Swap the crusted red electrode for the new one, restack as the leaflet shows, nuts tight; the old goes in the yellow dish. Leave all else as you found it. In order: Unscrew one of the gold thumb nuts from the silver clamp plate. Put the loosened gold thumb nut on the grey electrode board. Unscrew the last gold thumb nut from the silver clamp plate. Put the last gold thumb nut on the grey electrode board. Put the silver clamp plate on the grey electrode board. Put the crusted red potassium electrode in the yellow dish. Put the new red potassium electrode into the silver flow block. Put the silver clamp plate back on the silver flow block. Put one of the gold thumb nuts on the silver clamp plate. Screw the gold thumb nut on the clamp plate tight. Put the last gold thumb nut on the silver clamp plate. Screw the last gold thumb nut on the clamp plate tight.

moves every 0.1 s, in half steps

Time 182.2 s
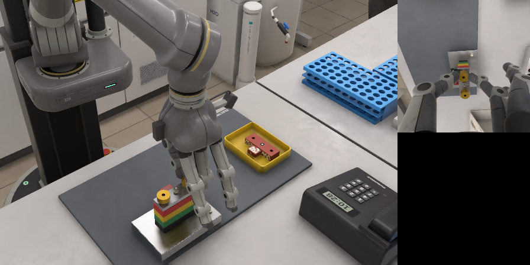C540 R493660408500600499548499412018t500478675i530595676m500519677r470606671e425584480

R500500500502598500500
R500500500500598498500
R500500500500594498500t500508497m500488496r500501499
R500500500500580500500t500502499m500497499r500501500
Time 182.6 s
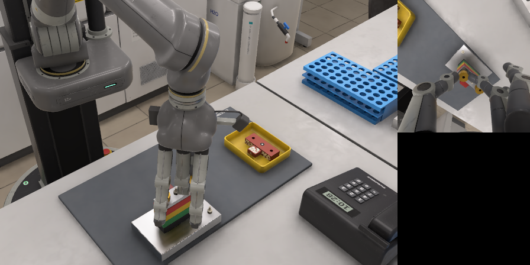C540 R493660408501600500477500403019t500478675i530595676m500519677r470605672e428583483

R500500500500550500500t500499500m500501500r500501500
R500500500500496500500t500498500m500502500e493502495
R500500500500448500500t500497500m500503500
R500500500500418500500t500496500m500503500
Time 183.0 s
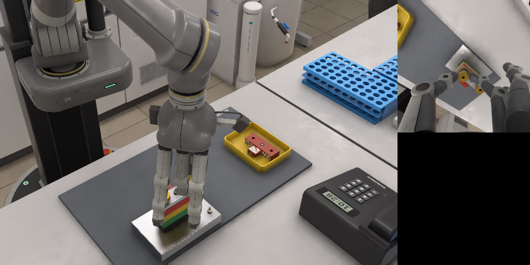C540 R493660408501600499490500400025t500475676i530595676m500522678r470606672e428583482

R500500502500406500500t500496500
R498500500500402500500t500498500i500505498m500502500r500504497
R500500498500402500500i500517491m500502500r500511492
R500500498498402502500t500499500i500520489m500502500r500509493
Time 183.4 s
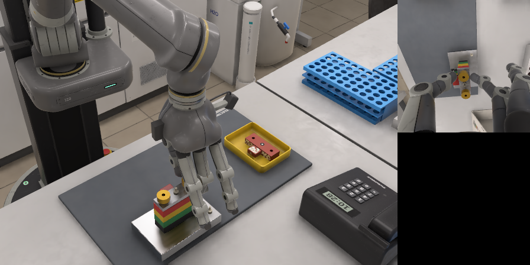C540 R493660408501600500561499420030t500472676i530605671m500525678r470609670e425584480

R500500500498402502500t500501500i500522485m500500501r500515488
R500500500500402500500t500505500i500515488m500496500r500515488e485508485
R500500500500402500500m500495500
R498500500500408502500t500505500m500494500
